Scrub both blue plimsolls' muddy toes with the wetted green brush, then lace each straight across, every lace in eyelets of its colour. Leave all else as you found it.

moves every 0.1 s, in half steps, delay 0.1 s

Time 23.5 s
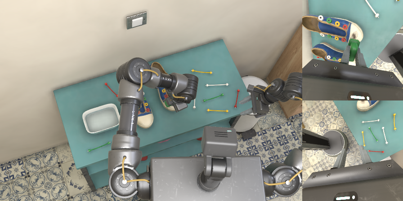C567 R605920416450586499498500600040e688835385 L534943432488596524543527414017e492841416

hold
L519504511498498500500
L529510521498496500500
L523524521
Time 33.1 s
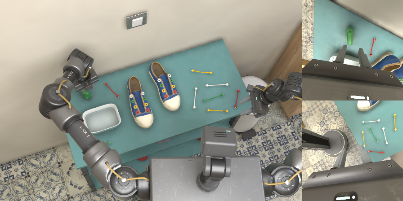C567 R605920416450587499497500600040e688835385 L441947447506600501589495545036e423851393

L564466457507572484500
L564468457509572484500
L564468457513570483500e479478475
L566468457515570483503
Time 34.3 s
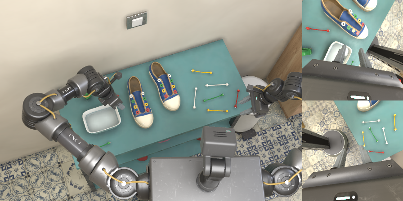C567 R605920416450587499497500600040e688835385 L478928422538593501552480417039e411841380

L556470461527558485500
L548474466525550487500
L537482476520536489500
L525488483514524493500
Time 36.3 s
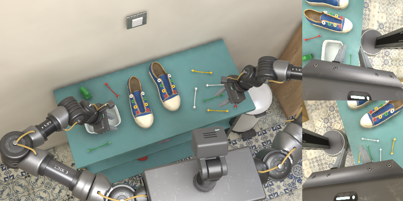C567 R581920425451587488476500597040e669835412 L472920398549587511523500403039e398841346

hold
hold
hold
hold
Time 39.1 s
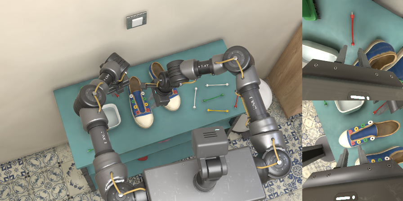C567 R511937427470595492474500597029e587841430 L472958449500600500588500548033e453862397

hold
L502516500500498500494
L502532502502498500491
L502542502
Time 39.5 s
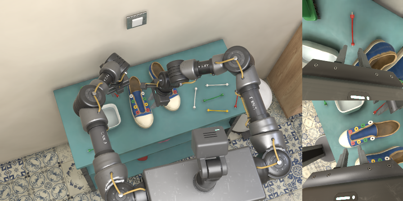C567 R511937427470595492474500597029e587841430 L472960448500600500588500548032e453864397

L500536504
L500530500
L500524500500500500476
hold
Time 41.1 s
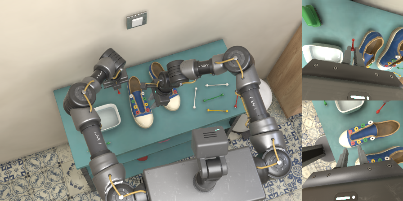C567 R511937427470595492474500597029e587841430 L473942448508600503596491526011e444850394

L534420464515560481500
L534422466517560481500
L532430466519560483500
L532444464521558483500
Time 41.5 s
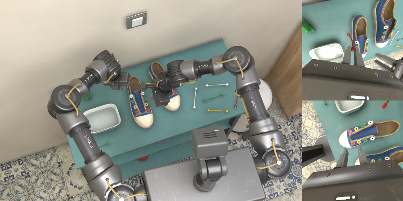C567 R511937427470595492474500597029e587841430 L480926441522597507597479486011e433839387

L532462464523556483500
L532482466525556483500e458500468
L532500466527556483500e463510472
L532510466529554485500
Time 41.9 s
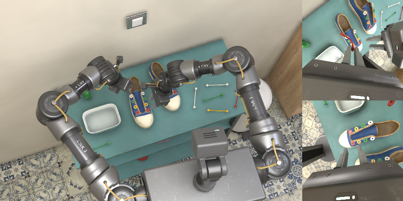C567 R511937427470595492474500597029e587841430 L486918435536593511581474447011e424836380

L532514466531554487500
L532514466533552486500
L530514467533550486500
L525512471532542489500
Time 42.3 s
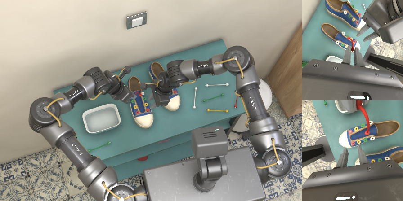C567 R511937427470595492474500597029e587841430 L492920428549586514553483417011e418841375

L523510475528536491500
L517506481522526493500
L511504487514518495500
L506502494508510498500
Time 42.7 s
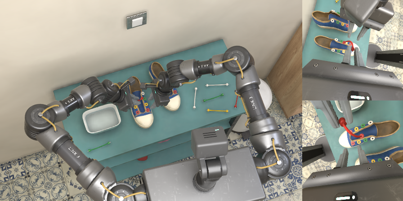C567 R511937427470595492474500597029e587841430 L497922423558580516530497405011e414846371

hold
hold
hold
hold
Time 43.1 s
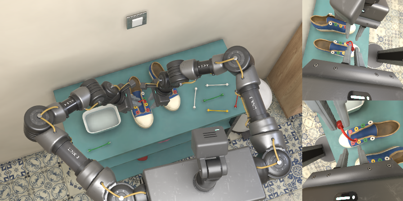C567 R511937427470595492474500597029e587841430 L497923423560579516526500403011e413847371

hold
hold
hold
hold
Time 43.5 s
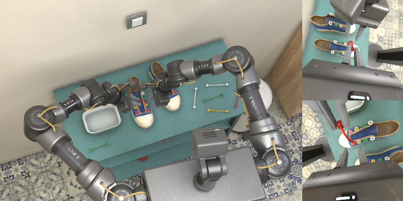C567 R511937427470595492474500597029e587841430 L497923423560579516526500403011e413847371

hold
hold
hold
R498500498500500500495
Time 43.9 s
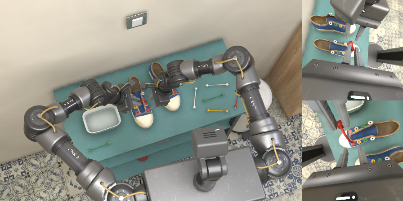C567 R511937427470595492474500597029e587841430 L497923423560579516526500403011e413847371

R486500499502500502500
R474500499502500504493
R468502499502500504500
R472502499502500504500
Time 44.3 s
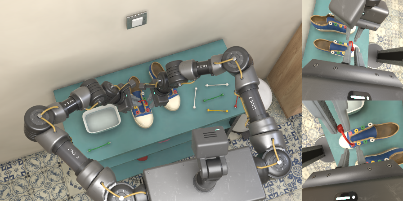C567 R509937427469595493474499597022e585841429 L498923423559579516526500403011e413847371

R482500499
R494498500502500502500
hold
hold
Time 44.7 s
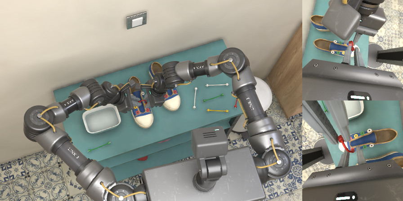C567 R505937427467594494474497596022e583842429 L497923423560579516526500403011e413847371

hold
R500500500500500500478
hold
hold
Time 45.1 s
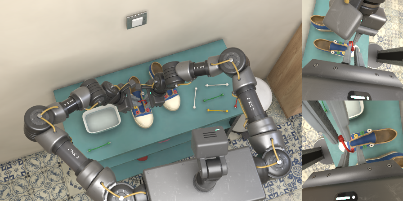C567 R505937427467594494474497596022e583842429 L497923423560579516526500403011e413847371

hold
hold
hold
R500494500498500504500 L500508500500500498500
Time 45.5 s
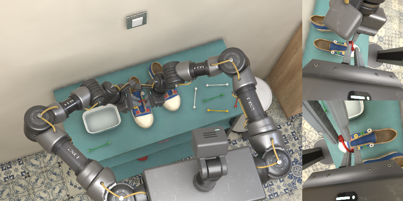C567 R505937427467594494474497596010e583842429 L497923423560579516526500403011e413847371

R500482498496500508500 L500524500502500494500
R502470496493500514500 L500540502504500490500e492538492
R502462494491498518500 L500548504503500486500e492542492
R502462494491498520500 L498548504503498486500
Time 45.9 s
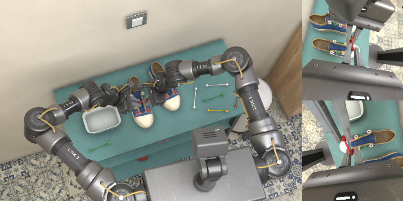C567 R505934427463592492474498597010e587842430 L498927423562577517526500403011e412850370

R502468494493500518500 L500542502503498488500
R500478496495500512500 L500530502504500492510
L500516500502500496509
hold
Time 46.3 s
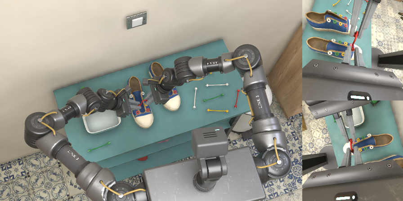C567 R505928426452587487474500596010e596842432 L497935423568571518526500404013e411858368

hold
L498498500498500506500
L496500500497500514500
L496502498495500522503
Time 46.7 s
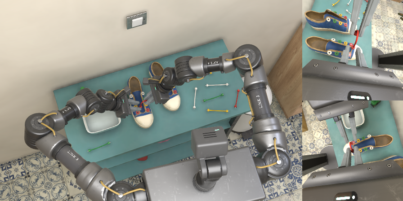C567 R505928426452587487473500596010e596843432 L497936423568571518527500404020e411859368

L494504496491500530500
L490504496492500534505
L488502497490500537500
L488504495490500537500
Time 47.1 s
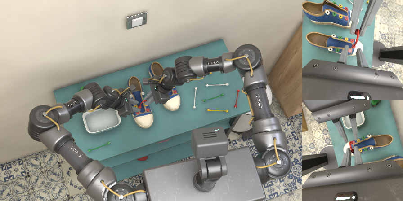C567 R505928426452587487473500596010e596843432 L495936423551585514527500404025e418850376

L488502497490500535500
L490502496491500530503
L492500496493500526500e546462532
L494500498497500518500
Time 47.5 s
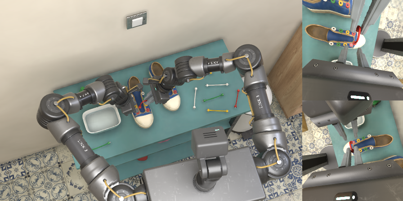C567 R505928426452587487473500596010e596843432 L493937422534594509527500404028e425844382

hold
hold
hold
hold
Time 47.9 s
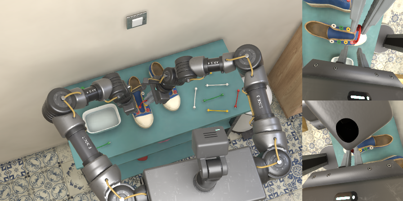C567 R505928426452587487473500596010e596843432 L493937422526596508527500404028e429841385

hold
L514500501496502506497
L526500503493502512494
L534498504491502514500
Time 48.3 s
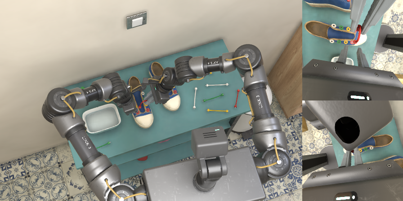C567 R505928426452587487473500596010e596843432 L493937422526596507526500404028e430841386

L530498503491500512500
L520498501494500508500
hold
hold
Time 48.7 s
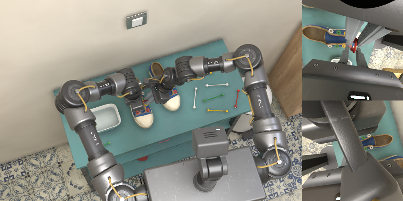C567 R505928426452587487473500596010e596843432 L499936423517598501526496403022e441839392

hold
L500500500500500500478
hold
L500500500
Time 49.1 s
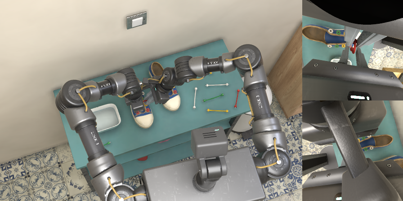C567 R505928426452587487473500596010e596843432 L499936423517598501526496403012e441839392

hold
R502510498502500500500 L498506500504500498500
R506532500506500500500e496510500 L496516498510500494500
R510554500510500500500 L492528496517500487500
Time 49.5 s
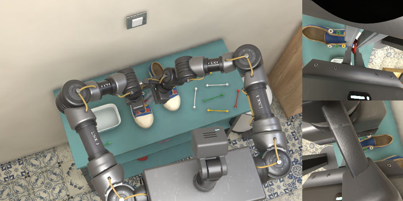C567 R505929426452587487473499596010e596843432 L499937423518598502526498403010e440840391

R512568499514500499500 L488536497523502483500
R510570498514500497500 L488540495525502483500
R510568500512502497500 L490538496523500485500
R506556502510502500500 L494532498518500489500
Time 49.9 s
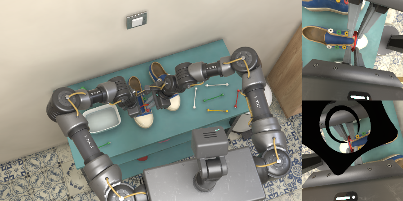C567 R507940426453588494473492596010e595849432 L497943422527595515525508404010e431847386

R504546502 L498528502510500494500
R500528502 L502520502
R500512500 L500512502
L500504500
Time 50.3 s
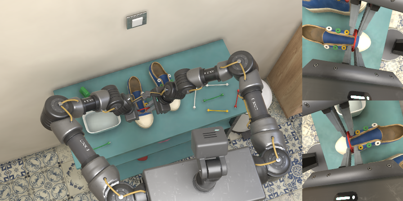C567 R508949426453588498474488596010e594856432 L496949422531592522526514404010e426854383

hold
hold
R498504500500498500500 L502504502500500498500
R496510500498498502500 L502510504
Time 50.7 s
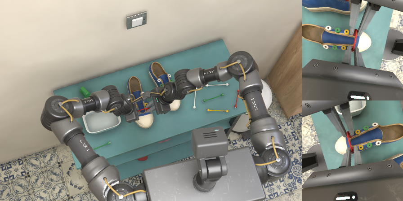C567 R508949426453588498474488596010e594856432 L496949422531592522526514404010e426854383

R496514500 L502512504502500498500
R498514500 L502512502e502504502
R498514502 L502514502
R498518502 L504518502
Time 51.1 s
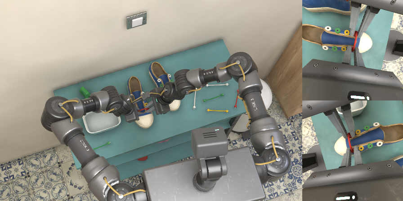C567 R507951426452588497473489596010e594858432 L496951423532592523526515405010e426856383

R496524502e486508497 L506524502
R496528500e486512497 L506528504
R496526500e486514497
Re494514498
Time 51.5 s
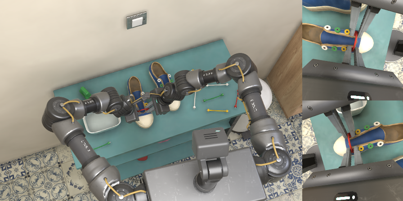C567 R507953426451587497473488596010e593859432 L496953423532592524526516405010e426857383

R496520500498498498500
hold
hold
R500510502 L502510500
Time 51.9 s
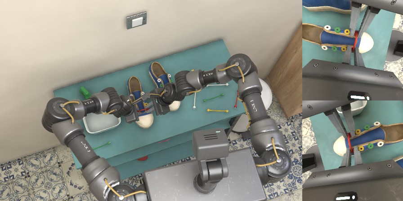C567 R507953426451587498473488596010e593859432 L496953423532592524526516405010e426857383

R502502502500500500510 L502500498500500500510
R502500502500500500505 L502498498500500500505
hold
hold
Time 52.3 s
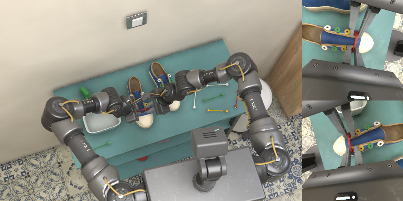C567 R507953427451587498473488596015e594859432 L496953423532592524526516405010e426857383

R502494498 L498496498
R512484501 L490488494
R524470505 L480474493
R544456508500502498503 L474458493
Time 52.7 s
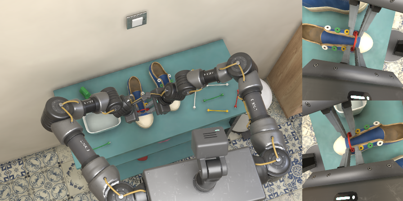C567 R508952426451587498473488596015e595858432 L496952423532592524526516405015e425856383

R560454509500502494504 L472446499498500500509
R586474508497506488500e556458505 L481442513486500501500e485474489
R606500505495510482500e558470503 L487446529476500503513e531444521
R618520505495512480500e564484501 L498460534474500503500
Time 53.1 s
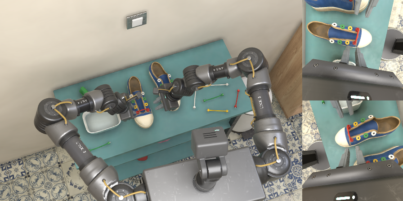C567 R519944428454589498474489596019e604850433 L491942423532592522526513404024e421850379

R620522506495512480504e562484499 L501472530480500505500
R622524504495512480500 L503488514488500503500
R616520501495512478500
R614522499497512478500e566512493
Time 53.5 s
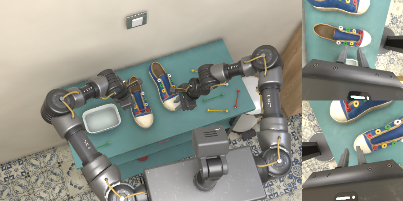C567 R542948429466594499482495598023e616847433 L491936428530595508526500403028e428842384

R618522501497514478504 L498500498
R620522502497514480500
R622520506497514480500e571514485
R620522504499512480500e567520483
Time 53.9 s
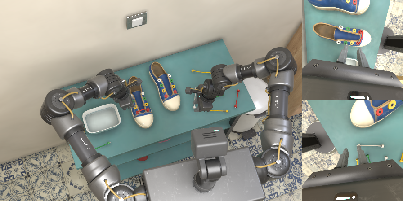C567 R565952430479598499490499599027e630848431 L490936428530595508526500403028e428842384

R618522503499512478504e563518483
R614520501499512480500e561518479
R606518503499512480500e557516479
R586516502499510484500
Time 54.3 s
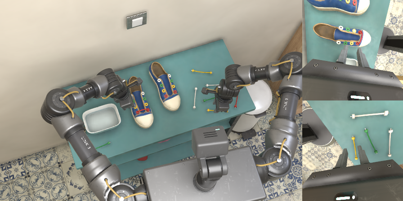C567 R590957431494600499499500600031e646853427 L490936428530595508526500403028e428842384

R560508501502508490500
R532504501502504494500
hold
hold
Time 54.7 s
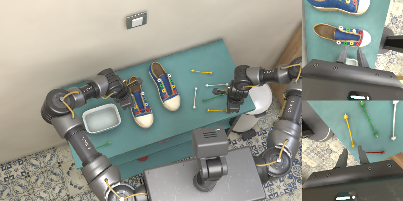C567 R601958431500600500504500600031e650853425 L490936428530595508526500403028e428842384

hold
hold
R500518500500502500496
R498534500500504500493
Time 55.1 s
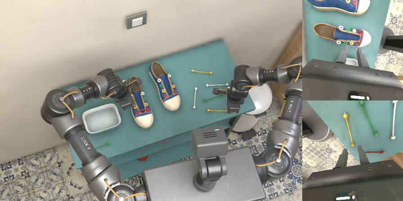C567 R601958431500600500504500600031e650854425 L490936428530595508526500403028e428842384

R498542498
R498538500
R500530500
R500524500
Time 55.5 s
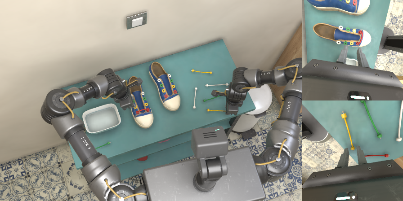C567 R600965431501600500505500600024e648858426 L490936428530595508526500403028e428842384

R500514498
hold
hold
R500500500500502502476
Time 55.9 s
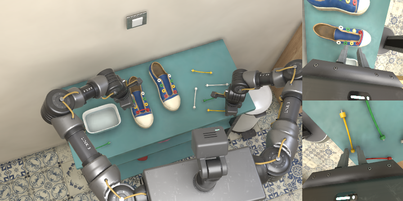C567 R601968431501600500505500600024e648861426 L490936428530595508526500403028e428842384

hold
R500500500500500500500
hold
R500496500
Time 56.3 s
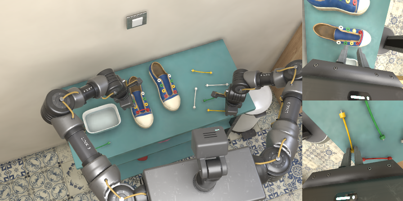C567 R601969431500600500506500600011e648861425 L490936428530595508526500403028e428842384

R496478500
R490456500e496464504
R478430501498500502500
R466414500498498504500
